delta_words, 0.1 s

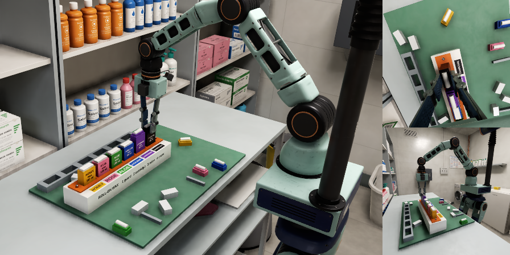R -105 701 1430, -2 100 1, 85 2 -52, 24. Base. Camera 847, 3 44 90, 100 -6 0

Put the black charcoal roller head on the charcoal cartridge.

R right 1 down 15 near 1 tipnear 1 close 23 B500500500
